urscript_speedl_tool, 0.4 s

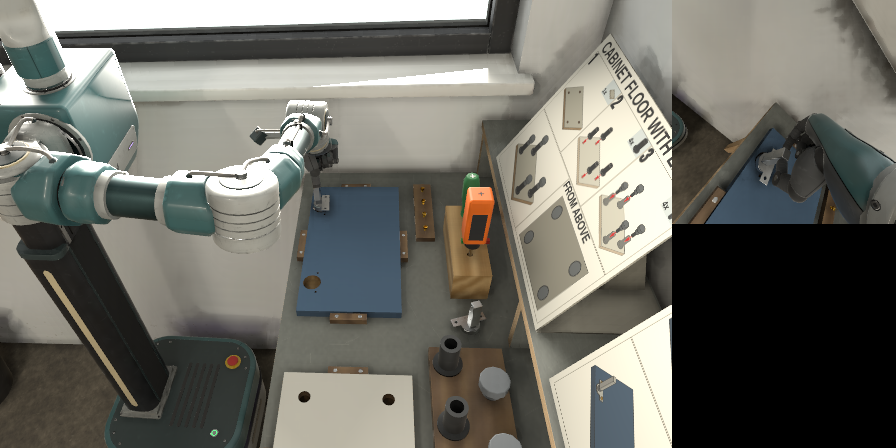R -85 768 913, 9 98 -17, -3 17 98, 5, tips 18 32 107, 18 60 108, 6 45 63, -10 43 56, -22 41 51. Base. Camera 851, -4 70 71, 100 6 0

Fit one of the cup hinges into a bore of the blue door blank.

speedl(in_tool([0.002, 0.004, 0.006, -0.09, -0.01, 0.01]), a=5)
rq_move(255)
set_thumb([0.000, 0.000, 0.000])
set_index([0.000, 0.000, 0.000])
set_middle([0.000, 0.000, 0.000])
set_ring([0.000, 0.000, 0.000])
set_little([0.000, 0.000, 0.000])
set_base([0.000, 0.000, 0.000])
